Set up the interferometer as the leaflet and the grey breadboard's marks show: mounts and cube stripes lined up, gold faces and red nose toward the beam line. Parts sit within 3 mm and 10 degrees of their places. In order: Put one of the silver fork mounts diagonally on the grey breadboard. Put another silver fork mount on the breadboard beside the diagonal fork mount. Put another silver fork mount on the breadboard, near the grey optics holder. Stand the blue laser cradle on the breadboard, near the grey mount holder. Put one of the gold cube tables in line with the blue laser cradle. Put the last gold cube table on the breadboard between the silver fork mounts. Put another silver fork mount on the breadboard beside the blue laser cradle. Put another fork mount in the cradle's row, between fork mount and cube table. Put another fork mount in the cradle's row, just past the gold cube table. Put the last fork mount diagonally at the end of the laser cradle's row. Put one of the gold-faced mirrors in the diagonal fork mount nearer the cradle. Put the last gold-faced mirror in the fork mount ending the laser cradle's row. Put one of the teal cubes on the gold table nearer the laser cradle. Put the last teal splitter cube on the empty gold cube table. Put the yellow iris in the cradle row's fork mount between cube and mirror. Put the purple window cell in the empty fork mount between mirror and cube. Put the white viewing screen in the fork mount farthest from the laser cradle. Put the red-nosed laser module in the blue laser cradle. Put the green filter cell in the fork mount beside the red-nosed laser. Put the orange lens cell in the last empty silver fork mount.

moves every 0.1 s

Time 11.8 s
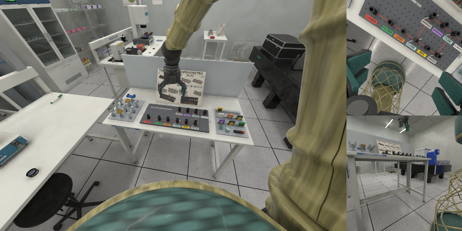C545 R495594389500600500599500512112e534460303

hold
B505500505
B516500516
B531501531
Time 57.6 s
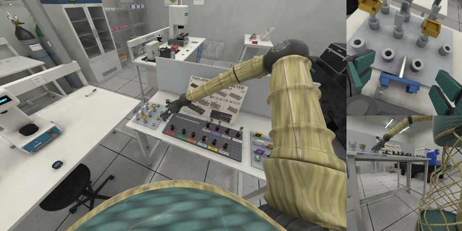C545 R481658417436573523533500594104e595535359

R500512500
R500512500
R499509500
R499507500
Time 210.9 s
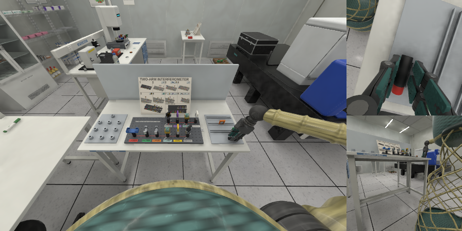C545 R601663364479598500499500600026e679570271

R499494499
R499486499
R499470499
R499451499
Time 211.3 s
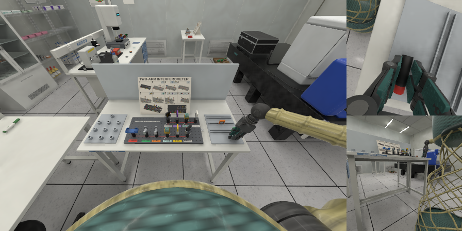C545 R600660363477597500499500600021e679574266

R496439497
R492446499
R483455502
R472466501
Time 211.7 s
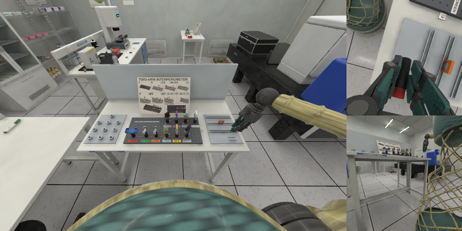C545 R594635363479598500500500600020e677574266

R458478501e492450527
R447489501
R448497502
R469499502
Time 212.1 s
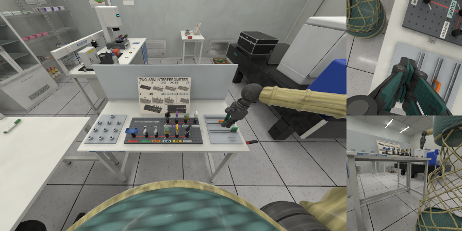C545 R575631364480598500499500600000e672548282

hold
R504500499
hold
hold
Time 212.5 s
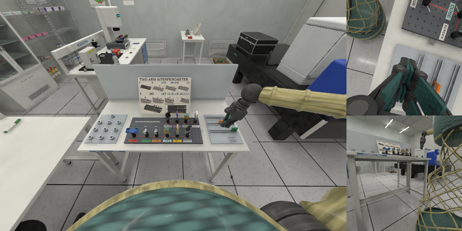C545 R576632365479598500499500600000e672548283

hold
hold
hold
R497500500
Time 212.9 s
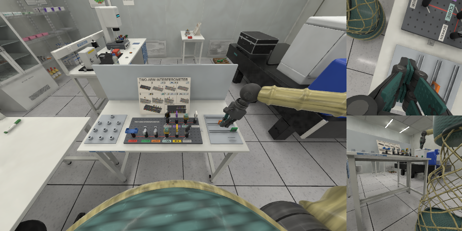C545 R574631364479598500499500600000e670547284

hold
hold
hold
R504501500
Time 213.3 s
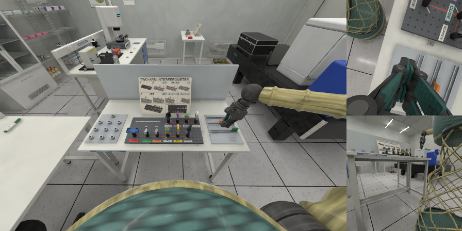C545 R577632365479598500499500600000e673548283

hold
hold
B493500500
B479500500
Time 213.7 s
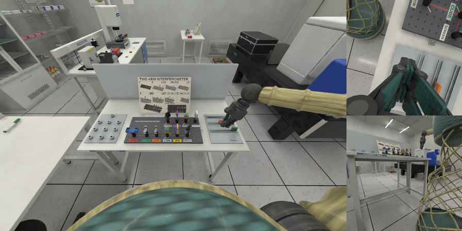C545 R576632364479598499499500600000e673548283

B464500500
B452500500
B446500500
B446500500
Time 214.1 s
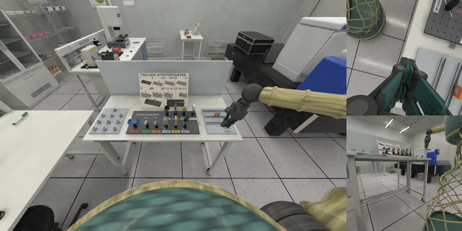C544 R577631365479598500499500600000e672548286

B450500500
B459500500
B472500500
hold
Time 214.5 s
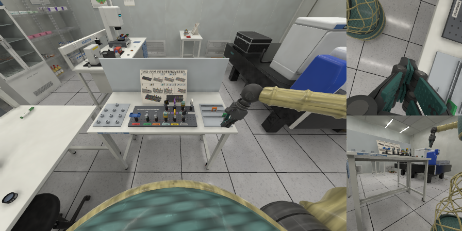C544 R577631365479598501499499600000e673549285

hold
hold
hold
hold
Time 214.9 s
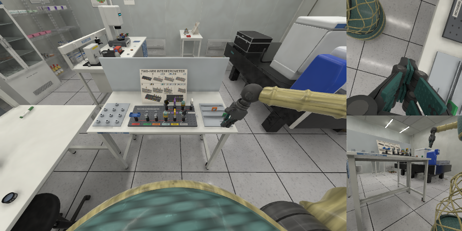C544 R577631365479598500499500600000e673548283

hold
hold
R498504497500500500540 B500500500
R497508492500501500500
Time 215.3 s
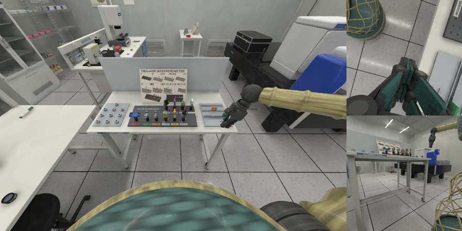C545 R576633364479598500499500600002e673549283

R495515486500505499500
R493523482500509497500
R491532478500512496500
R488538476499514496500
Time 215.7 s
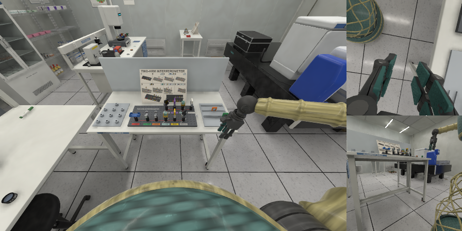C545 R573644356483599502514500599040e673550283

R486542478499515496500e490492523
R484544483499515495500e484488535
R482545489499515496500e477487546
R481546493499515496500e471491554
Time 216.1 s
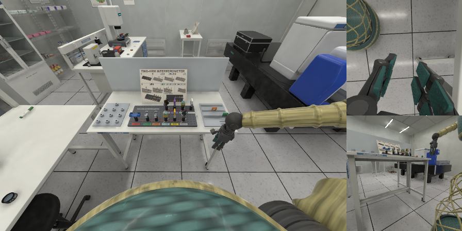C545 R567661350490599504533500594040e666545298

R481545496498515496500e468500556
R481546496498516496500e467508555
R481545496498515497500e468516550
R481544497498515497500e470522545
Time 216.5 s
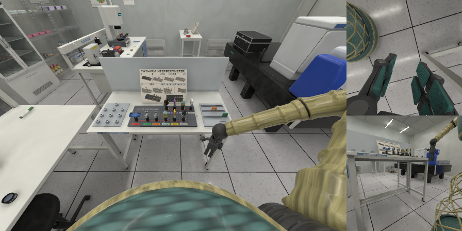C545 R558684347497600501556500583040e651548322

R483539497499513497500e474524537
R486532498499510498500
R491521499499506499500
R495513499
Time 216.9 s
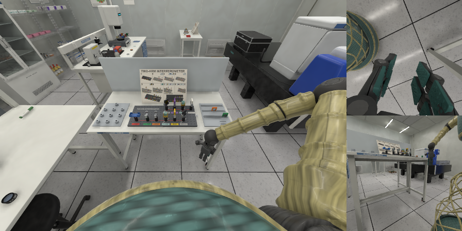C545 R553696346501600499566500575040e641556336

R497505499
hold
hold
R500500500
R499502500
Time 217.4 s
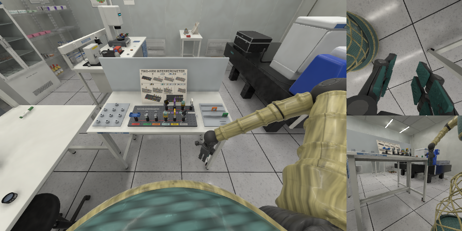C545 R553697346500600500566500575040e640557337

R499504500e501506499
R500507500e502510498
R500511500e501513499
R500514500e500514500
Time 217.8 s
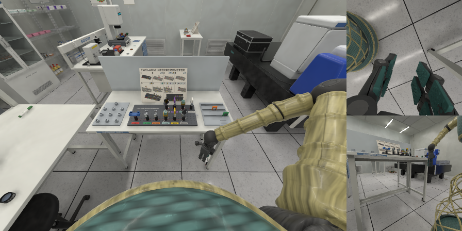C545 R553697346500600500566500575040e640558337

R500518500e500518500
R499519500e500519500
R499522500e499522501
R500526500e499524501
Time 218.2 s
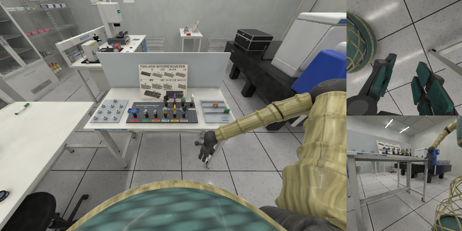C545 R553698346500600500566500575040e640558337

R500526500e499524501
R500525500e500524501
R500519500e500519500
R500517500e501517499
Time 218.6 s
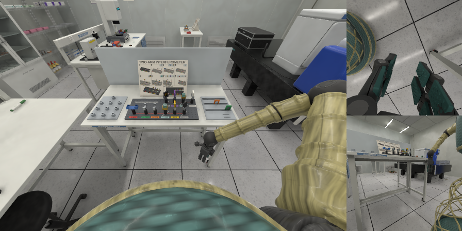C545 R553699346500600500566500575040e640559337

R499520499e500521499
R499522500e500522500
R500522500e500522500
R500521500e500521500
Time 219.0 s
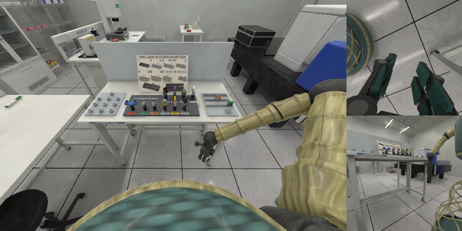C545 R553699346500600500566500575040e640559337

R499520500e501521499
R499521500e501522499
R500522500e500523500
R500520500e500519500
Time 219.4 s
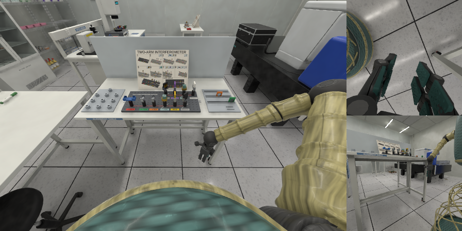C545 R553699346500600500566500575040e640559337

R500520500e500520500
R500521499e500521500
R500520500e500520500
R499519500e500520500
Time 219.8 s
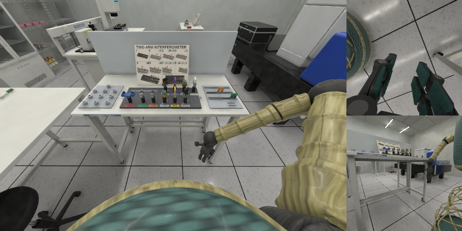C545 R553699346500600500566500575040e640560337

R499519500e501520499
R500521500e500521500
R500521500e500521500
R500520500e500520499
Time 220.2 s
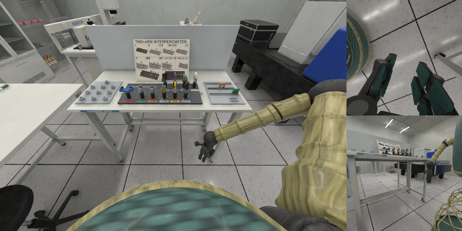C545 R553699346500600500566500575040e640560337

R500521500e501521499
R500522500e500522500
R499522500e500522500
R499522500e500522500
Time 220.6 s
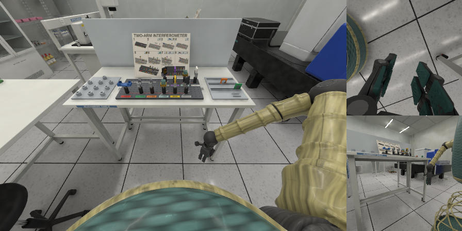C545 R553699346500600500566500575040e640559337

R500523499e500523500
R500522500e501522499
R500522500e501522499
R500521500e501522499
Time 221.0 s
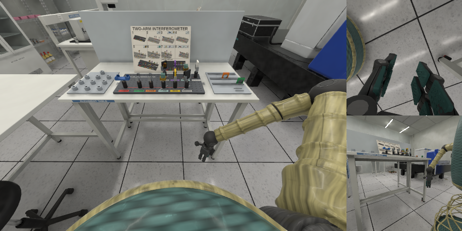C545 R553699346500600500566500575040e640559337

R499522500e500523500
R499523500e500523500
R500523500e500523500
R500523500e500523500
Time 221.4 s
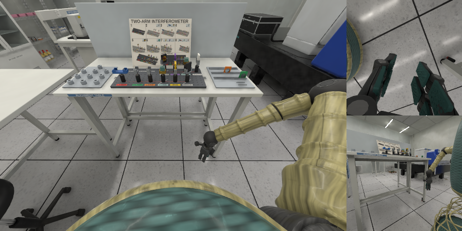C545 R553699346500600500566500575040e640559337

R500522500e501522500
R500519500e500519500
R500516500e501517499
R500513499e502516497
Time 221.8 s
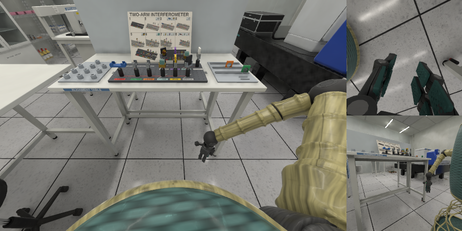C545 R553699346500600500566500575040e640559337

R500510500e502512498
R500507500e501508499
Re498504501
hold
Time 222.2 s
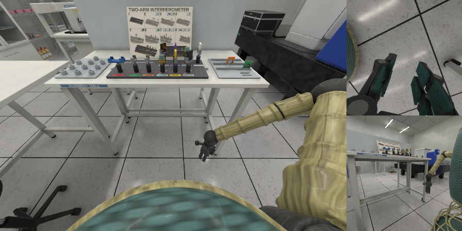C545 R553697346500600500566500575040e641558336

hold
hold
R499501500
R499504500e500504500
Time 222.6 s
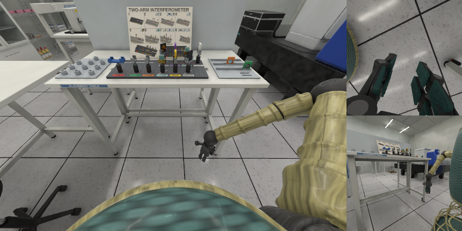C545 R552697346500600500566500575040e640558337

R500509500e502509499
R500514499e501515499
R500519500e500519500
R500524500e499523501
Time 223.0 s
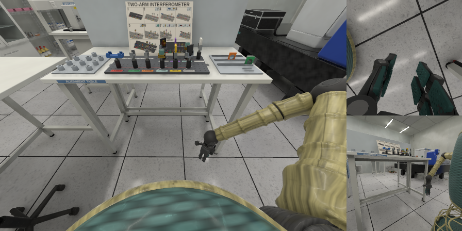C545 R553697346500600500566500575040e641556337

R500528500e499525502
R500527500e499525502
R500521500e500521500
R500520500e500520500
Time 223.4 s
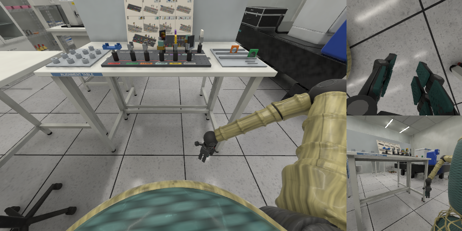C545 R553699346500600500566500575040e640558337

R500520500e501521499
R500523500e500523500
R500522500e500523500
R499520500e500520500
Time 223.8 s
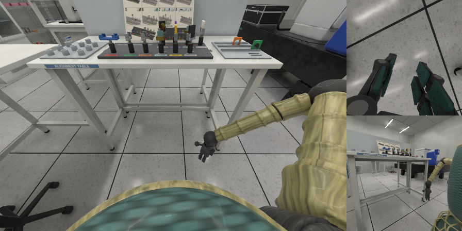C545 R553699346500600500566500575040e640558337

R499521500e500521500
R500522500e500522500
R500521500e501521499
R500520500e501521499
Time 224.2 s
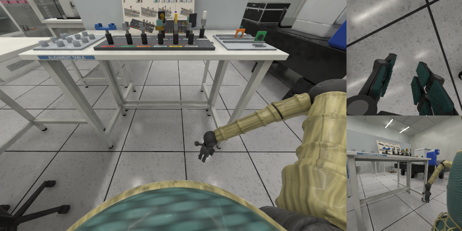C545 R553699346500600500566500575040e640557337

R500522500e500522500
R500522500e500522500
R500520500e501521499
R500515500e503518497
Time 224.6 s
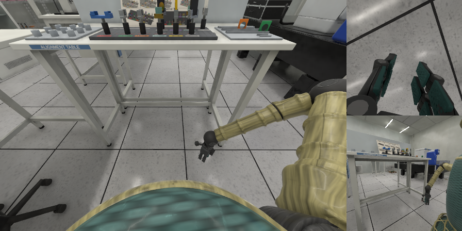C545 R553698346500600500566500575040e640557337

R500509500
hold
hold
hold
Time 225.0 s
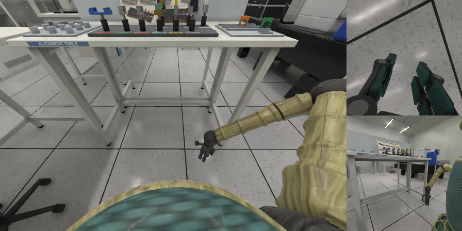C545 R553698346500600500566500575040e640558337

hold
hold
R498502505
R496503512499500499500
R494506523496500496500
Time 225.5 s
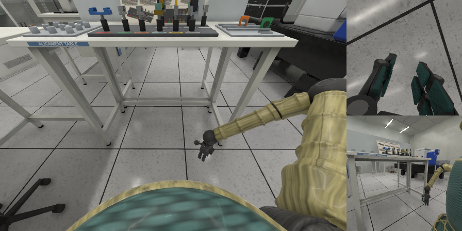C545 R552698349501600499566500575040e638558339

R491508532492500494500e464495529
R488510541489500491500e453500535
R487511545487500489500e449505536
R488511548487500488500e445511535
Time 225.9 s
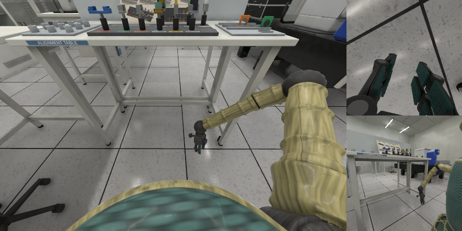C545 R547702365513598484567503575040e619558353

R491512549487500488500e448518530
R495512549488500488500e450524526
R499512549488500488500e452526522
R506511550488500487500e452529519
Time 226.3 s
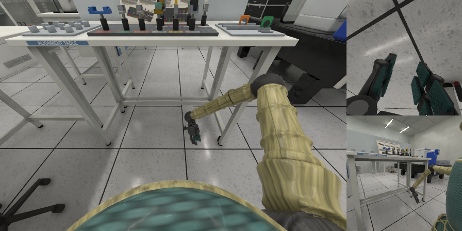C545 R545707387530589465568506573040e598567364

R512512549489499487500
R519511547489499486500e455536512
R524511544490499486500e457541509
R531512540490499486500e459545505
